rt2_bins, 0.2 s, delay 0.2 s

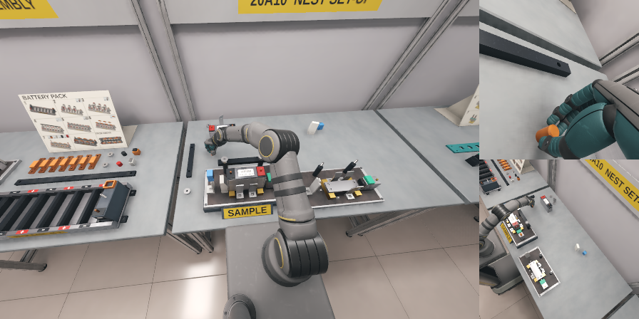R 587 248 24, 0 0 -100, 71 71 1, 12, tips 13 24 105, 18 50 105, 3 47 106. Base. Head -6 53. Camera 14 152 691, 60 -6 -80, -10 -100 0

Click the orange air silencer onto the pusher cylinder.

0 127 127 130 128 128 128 255 128 130 128 128 127 128 128 128 128 128 128 128 128 128
